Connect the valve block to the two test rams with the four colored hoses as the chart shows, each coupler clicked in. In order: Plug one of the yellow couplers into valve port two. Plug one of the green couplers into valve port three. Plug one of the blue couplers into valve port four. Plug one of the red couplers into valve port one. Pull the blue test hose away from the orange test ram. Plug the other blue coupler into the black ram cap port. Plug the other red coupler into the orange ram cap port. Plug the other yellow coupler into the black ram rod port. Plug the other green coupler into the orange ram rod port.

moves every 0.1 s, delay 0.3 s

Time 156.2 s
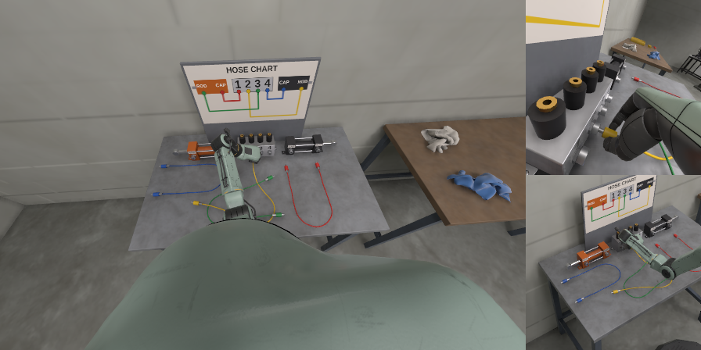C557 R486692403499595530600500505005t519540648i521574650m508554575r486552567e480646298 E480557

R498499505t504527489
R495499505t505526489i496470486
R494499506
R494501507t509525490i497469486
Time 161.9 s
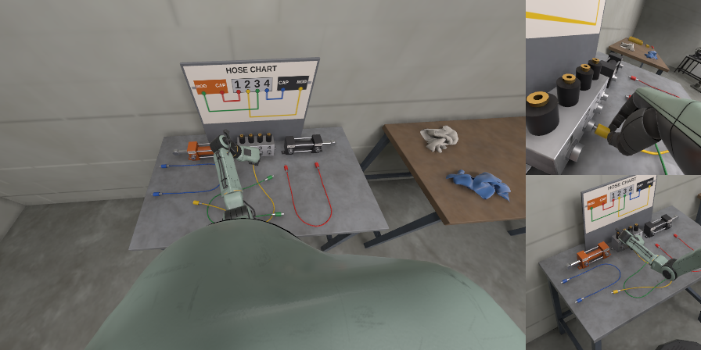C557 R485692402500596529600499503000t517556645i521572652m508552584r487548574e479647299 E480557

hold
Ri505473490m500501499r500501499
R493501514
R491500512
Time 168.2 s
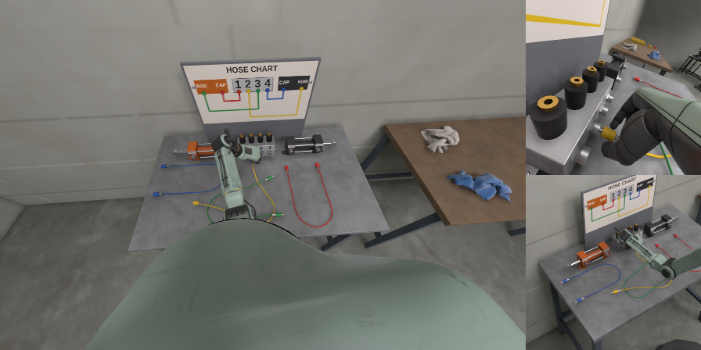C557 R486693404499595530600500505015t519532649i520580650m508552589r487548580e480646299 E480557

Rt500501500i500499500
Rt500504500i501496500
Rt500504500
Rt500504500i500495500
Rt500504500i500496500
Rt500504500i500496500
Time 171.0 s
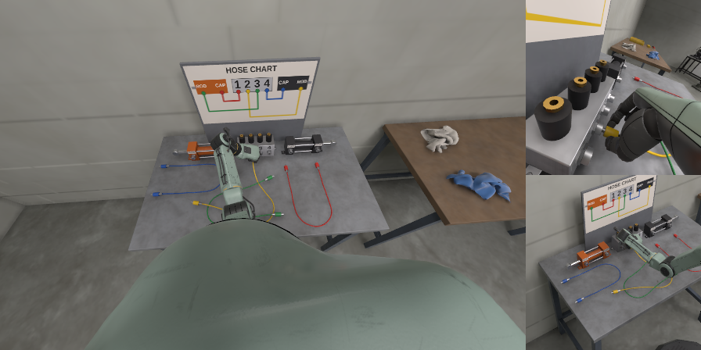C557 R484693406499596529600500503003t517543647i525576651m508554576r486552568e479644303 E480557

R496501506
R497501507
hold
R498500508
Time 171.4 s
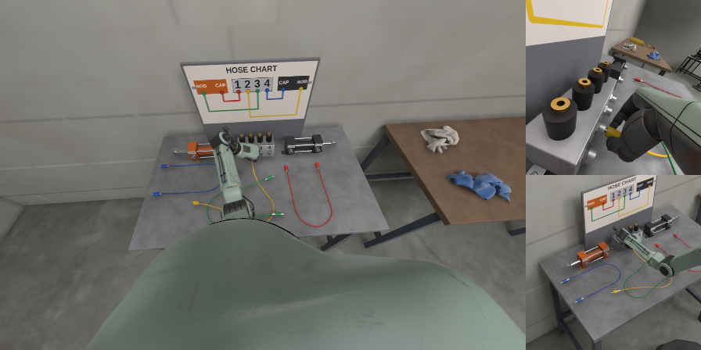C557 R484693407499596530600499504002t515544646i521577650m508554576r486552568e478644303 E480557

hold
R498500509
hold
R497500509
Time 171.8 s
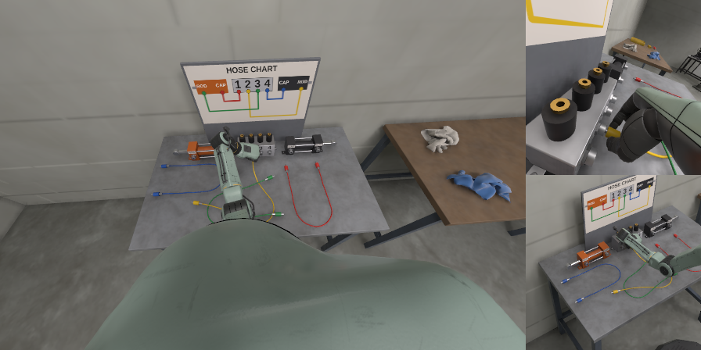C557 R485693407499596529600500504002t514544646i521576650m508554576r486552568e479644303 E480557

R497500509
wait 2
R497500510
R497500511
R496500512
R496500512
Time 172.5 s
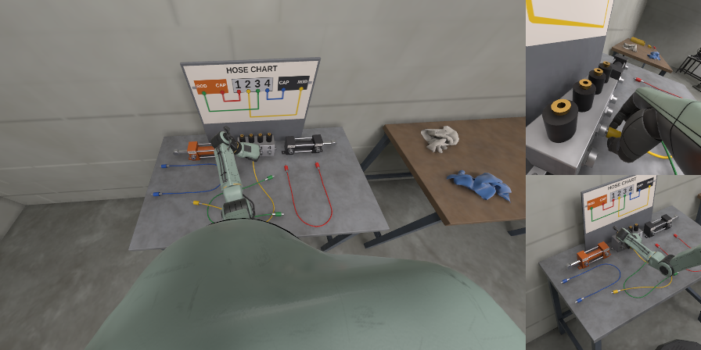C557 R485693408499596529600500504002t513544646i521576650m508554576r486552568e479643304 E480557

hold
hold
R498500506t507518495i504476492
R499499502t502506499i501492498
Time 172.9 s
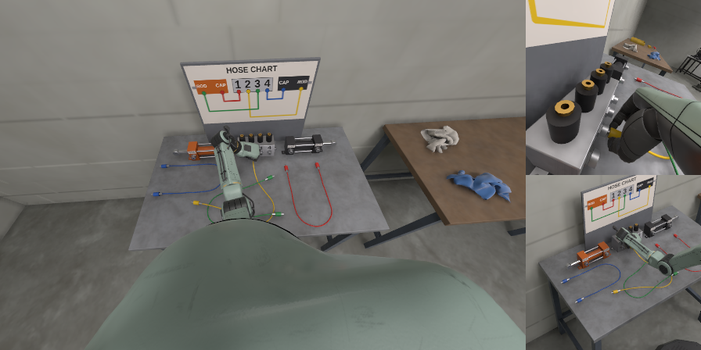C557 R485693409499596529600500504002t512544646i521576650m508554576r486552568e479642305 E480557

R499499500t499500500i500501500
R500500499t500500499
R500500498t500499500
Rt500499500i500500499
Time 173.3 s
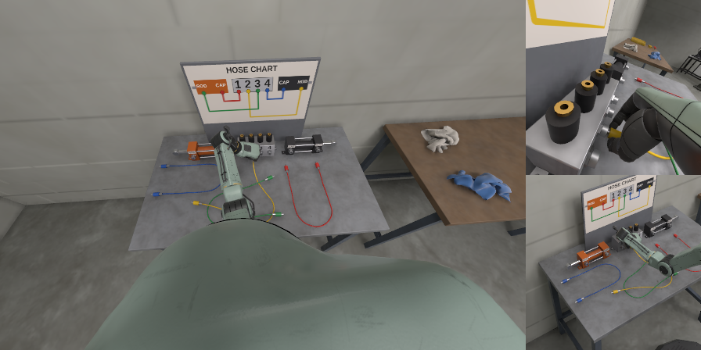C557 R485693407499595530600500504004t512543647i520578651m508554576r486552568e479643302 E480557

R501500495t500497500i500502500
R501501491
R502501488
R502501486t503496501i500499500m500499504r500498504
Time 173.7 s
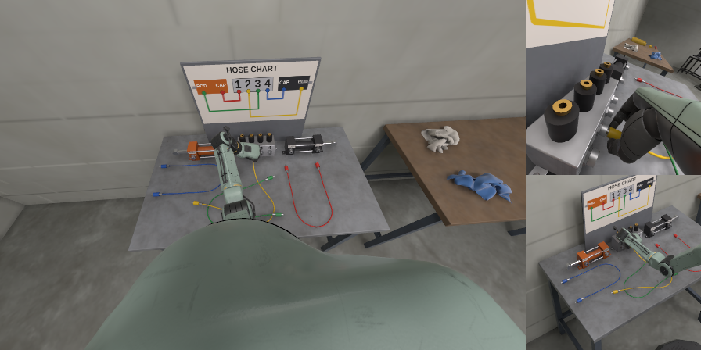C557 R485693406499595530600500505007t512541647i520579650m508554576r486552568e480645301 E480557

R502501487t505496502m500498508r500499506
R502502490t505495502m500498509r500499506
R501501495t504497501m500500507r500499506
Rm500501505r500498505
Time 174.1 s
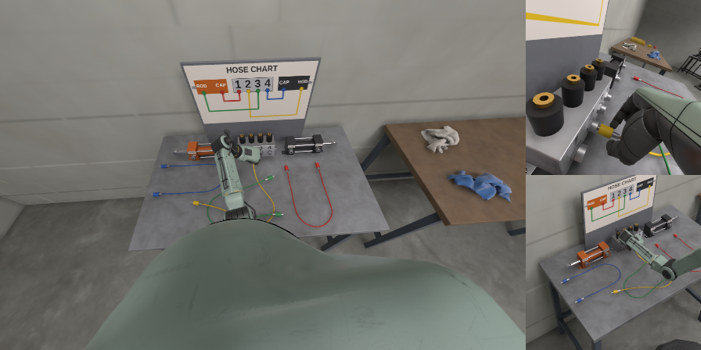C557 R486693401498595530600500505010t514538647i520580651m508553578r487551570e481647297 E480557

Rm500500503r500498505
Rt501499500m499500503
Rt501501501i500497500
R500499501t501504501i501493500
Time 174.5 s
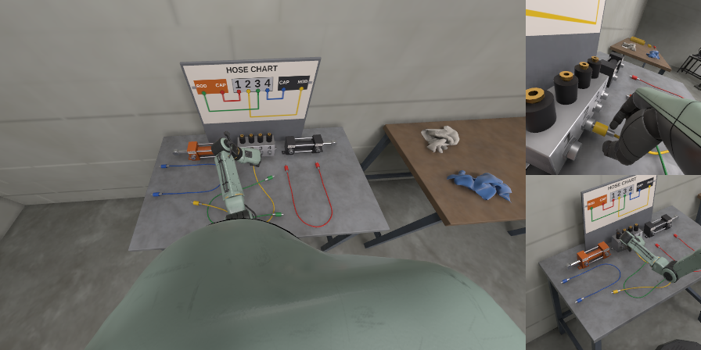C557 R486693399498595530600500505013t518534648i521580651m508552587r487549577e481649294 E480557

R500499503
Rt500506500i500493500
Rt500506500i500494500
Rt500506499i500499499
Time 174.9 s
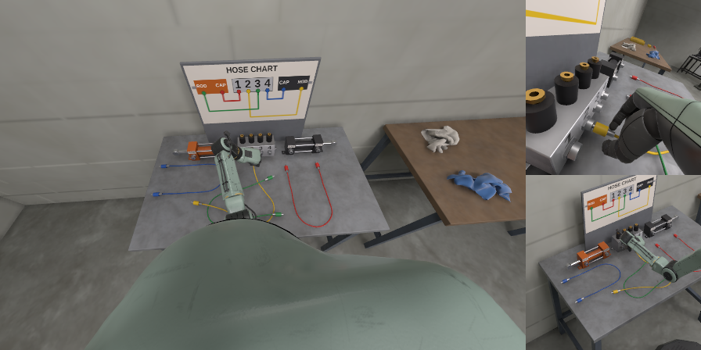C557 R486693400499595530600500505009t519536649i521575651m508552589r487548579e481649295 E480557

Rt500506499i500500499
Rt500506499
Rt501507498i502489498m500500499r500500499
Rt502511496i503482495m501500496r500500496
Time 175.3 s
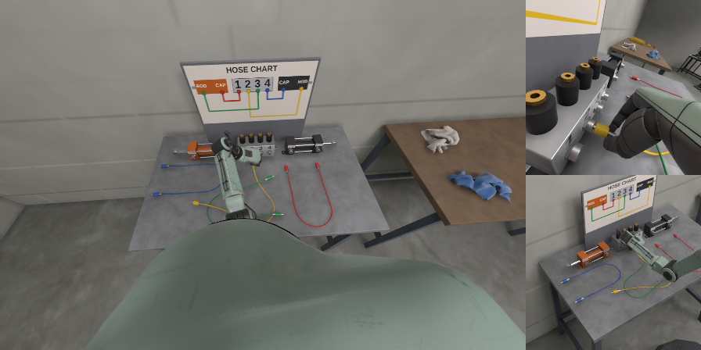C557 R486693400499595530600500505001t519542649i521571651m507552589r487548579e481648295 E480557

R500500502t502511496
R498500505t502514495i503482493m500500496r500500496
R497499507t502518493i503480492m500500496r500500497
R495499509t503521492i504477491m500500496r500500497
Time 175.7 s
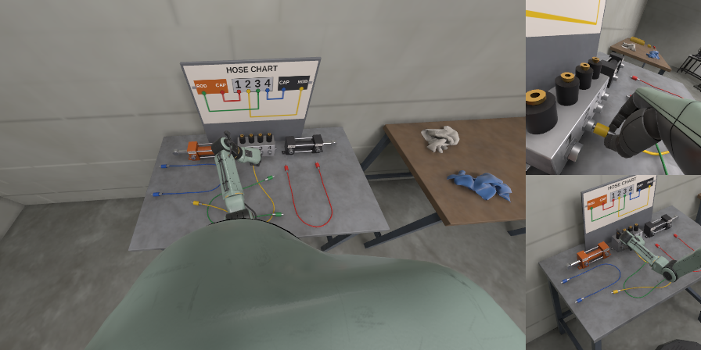C557 R486693400499595530600500505000t520544648i522569650m508552587r487548577e481648295 E480557

R494499510t504523491i505474489m500500496r500501497
R494498512t504525490i505471487m500500496r500501497
R494499512t504526489i506469486m500500496r500501497
R494499511m500500497r500501497
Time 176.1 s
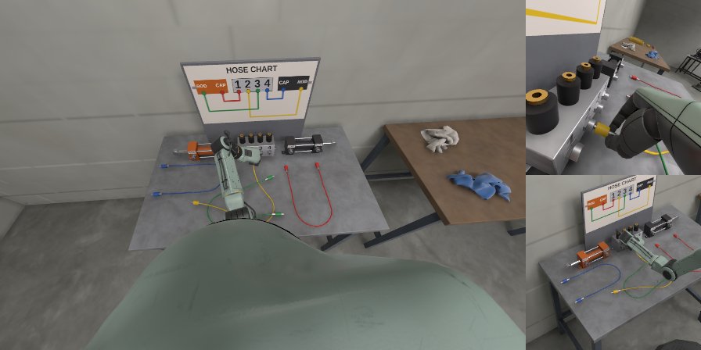C557 R485693401499596529600500504000t519546647i521570650m508553582r487548573e480648297 E480557

R494499512m500501497
hold
Rr500502499
hold
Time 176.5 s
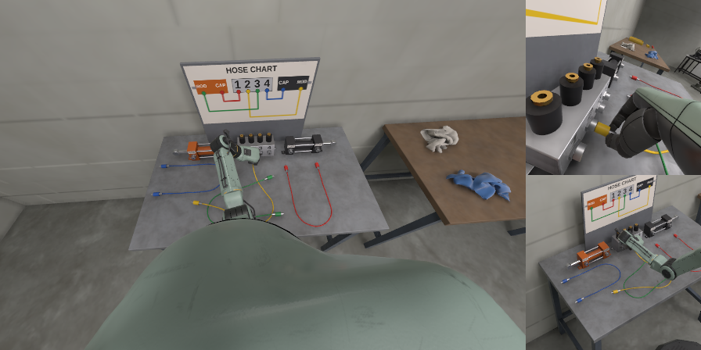C557 R485693402500596529600500503000t519547647i521571651m508553578r487550569e479646299 E480557

R495499511
R497499507
R499499503
R501499500
R502499498
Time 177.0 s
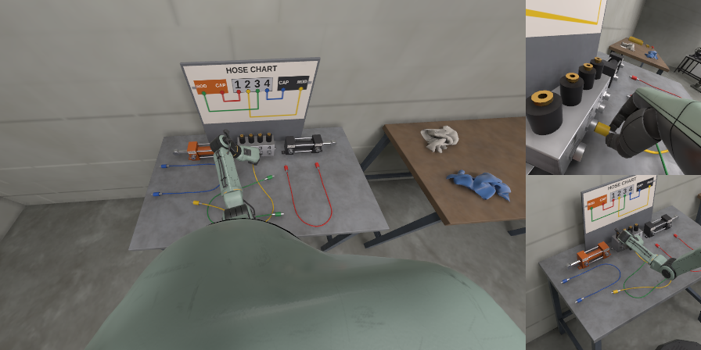C557 R485693402500596529600500503000t519547647i521571651m508554576r487552568e479646299 E480557

hold
hold
Rt502520492i504476491
R500500499t500507498i501492498
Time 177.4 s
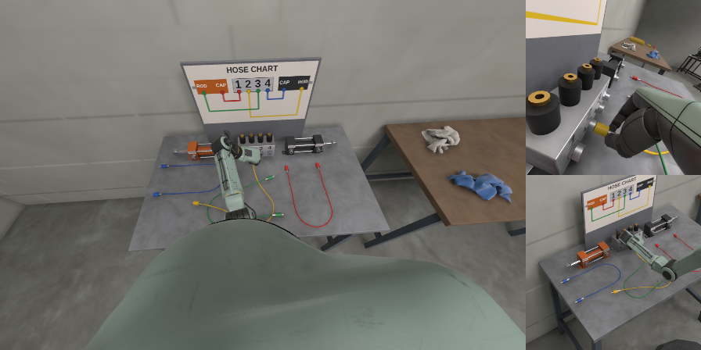C557 R486693400499595530600500505000t520547648i521570650m508554576r487552568e481648296 E480557

Rt500499500i500501500
hold
Ri500501500
Rt500500499
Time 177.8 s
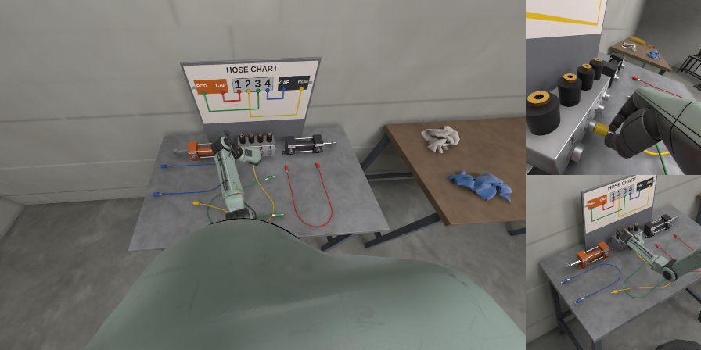C557 R486693401499595530600500505000t520545648i521570651m508554576r487552568e481648296 E480557

Rt500498500i500503500
Rt500493500i499506499m500499503r500499503
Rt500487501i499509499m500500505r500499506
Rt500488500i499509499m500497507r500499506
Rt499492501i499506500m500499508r500499506
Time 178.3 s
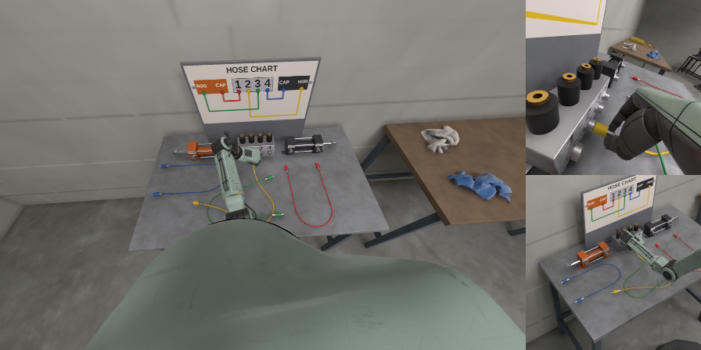C557 R486693400499595530600500505001t520543648i521573651m508554576r487552568e481648295 E480557

Rm500501505r500498505
Rm500502504r500498505
Rm500500503
Rm499500503
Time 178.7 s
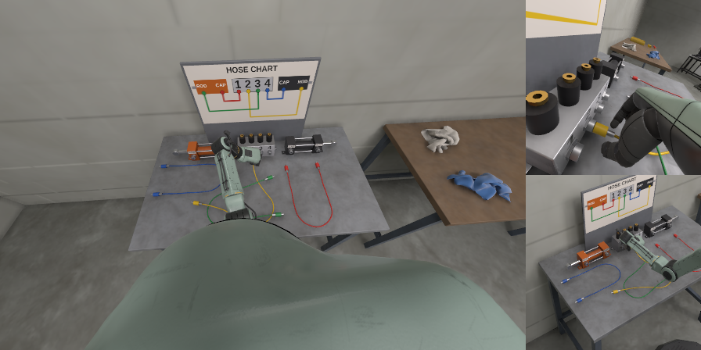C557 R486693400499595530600500505018t519530649i520583650m508551585r487550575e481648296 E480557

hold
R500498499
R500492497m500500501
R501486493500499500500
R505480485500494497500
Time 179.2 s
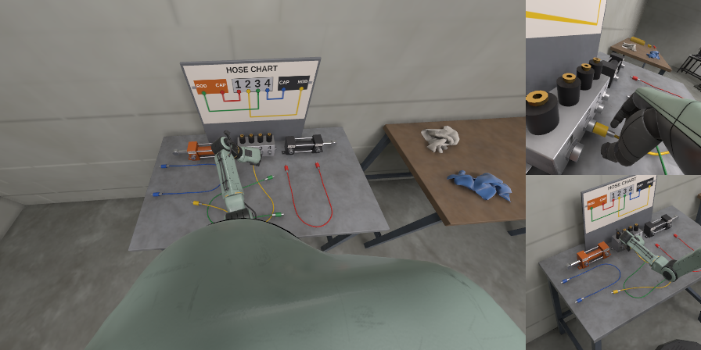C557 R486693400499595530600500505019t519529649i520583650m508552589r487548579e481648295 E480557

R509478479499489494500
R510483480498482491500
R509491484498475489500
R509497486498472488500
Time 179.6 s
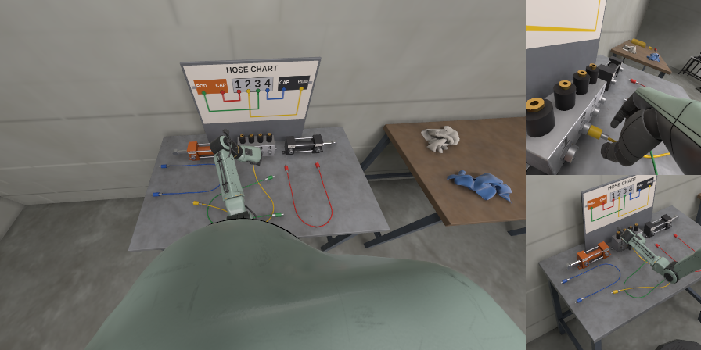C557 R488686395500595530599497511019t519529649i520583650m508552589r487548579e483652289 E480557

R509498487498472488500
R510499487498471489500
R510499486498471490500
R510500486498472490500
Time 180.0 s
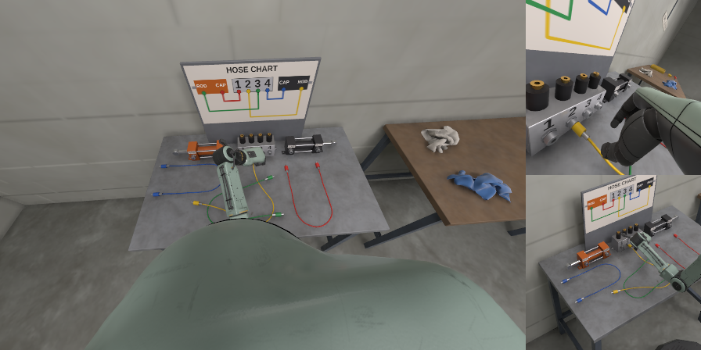C557 R491682389504596528589484542019t519529649i520583650m508552589r487548579e487657277 E480557

R510500487497473489500
R509501488495474489500
R509501489494475489500
R509501489492475488500
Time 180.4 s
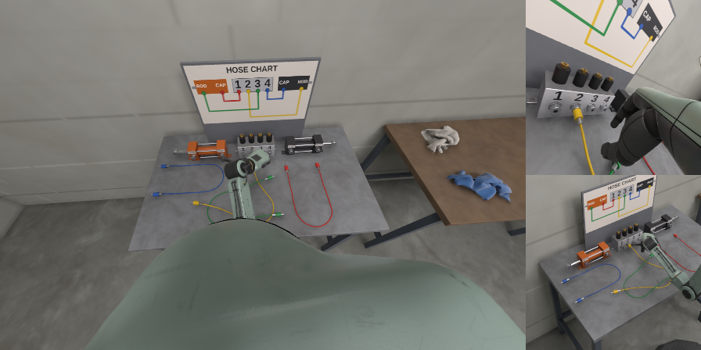C557 R496682382509596526554474580019t519529649i520583650m508552589r487548579e494662259 E480557

R508501490490476487500
R508502490489476487500
R508502489488476487500
R509503488489478489500
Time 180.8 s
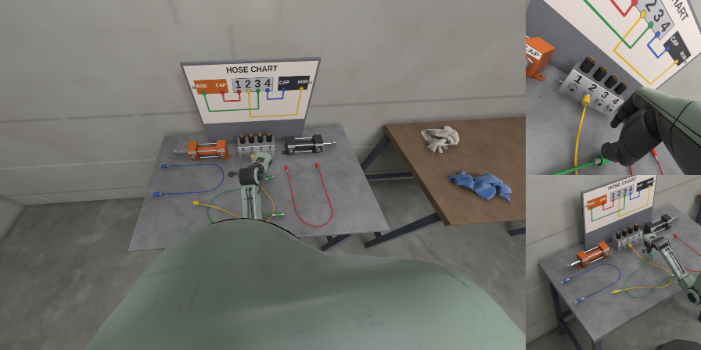C557 R500682377517596520514477596019t519529649i520583650m508552589r487548579e496662255 E480557

R511504488490481492500
R509508492493488495500
R504511499497495498500
R501509501
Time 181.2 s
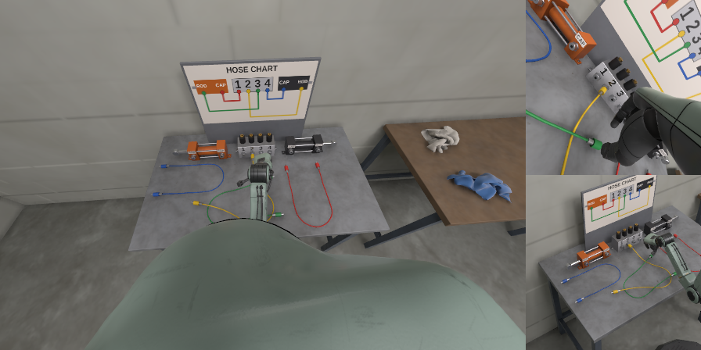C557 R505683372529595512477494597019t519529649i520583650m508552589r487548579e497662257 E480557

hold
R500501500499500500500
R500500500
hold
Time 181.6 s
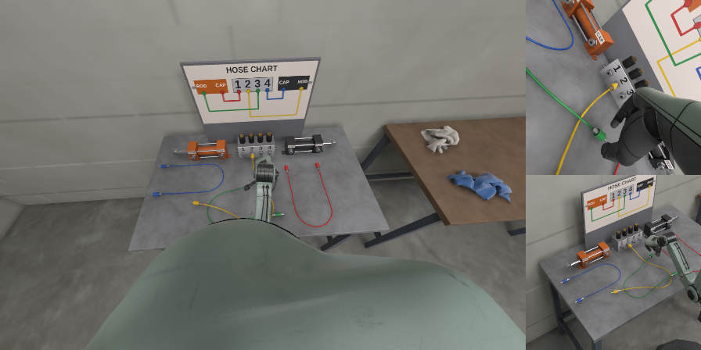C557 R507686371531594511469499595019t519529649i520583650m508552589r487548579e497662257 E480557

hold
R500504503501499500500
R500510506501497500500
R502517509500495500500
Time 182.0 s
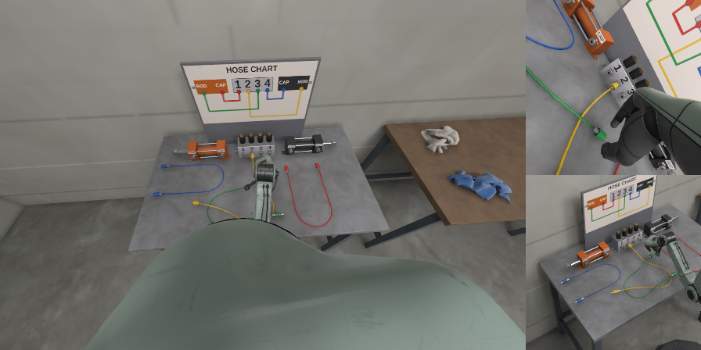C557 R507687371531595510469500595019t519529649i520583650m508552589r487548579e497662258 E480557

R503522512500493500500
R503522510500494500500
R504519506
R504514503
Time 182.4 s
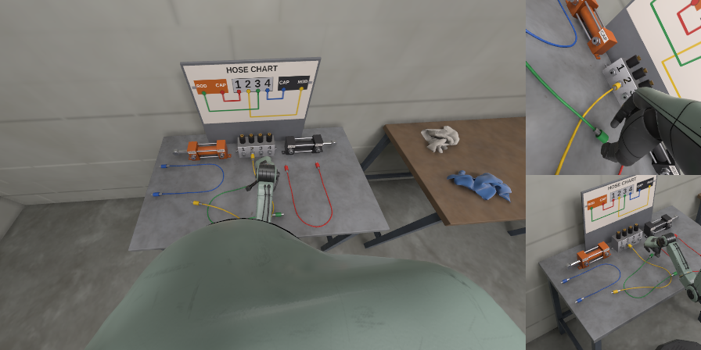C557 R507692374531594512464500593019t519529649i520583650m508552589r487548579e498662259 E480557

R503509501
R501505501
hold
hold
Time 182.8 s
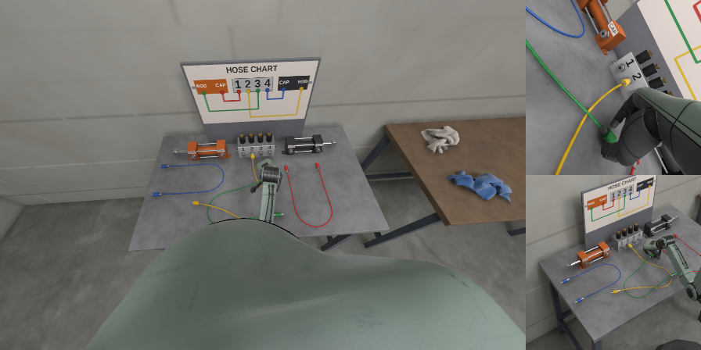C557 R509700376530594513460500592019t519529649i520583650m508552589r487548579e498662260 E480557

Rt501503500i500499500
Rt500506500i500495500
Rt500506500
Rt500506500i500494500
Rt501505500i501494500
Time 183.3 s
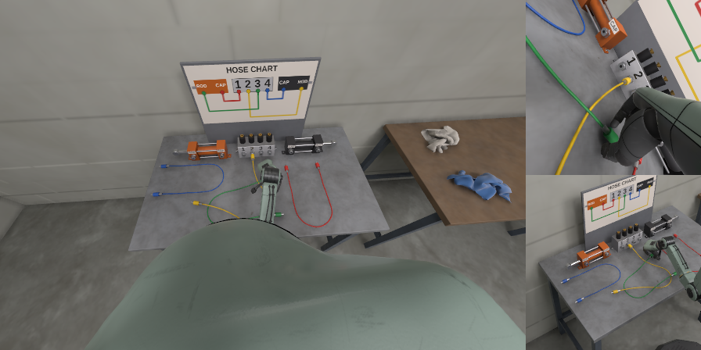C557 R509701377530594513460500592019t519530649i520583650m508552589r487548579e498662260 E480557

Rt501505500i501494500
Rt500505500i501494500
Rt500503499i500496499
Rt501512496i502487496m500500498r500500498
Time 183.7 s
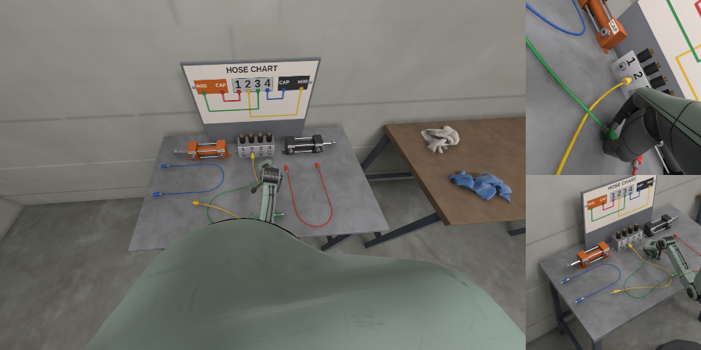C557 R509701377530594513460500592008t520538649i521577650m508552589r487548579e498662260 E480557

Rt502521492i504478492m500500496r500500496
R500500500t502524491i504476491
R500493499t502518494i503481493m500500496r500500496
R500485500500499500500m500500496r500500497
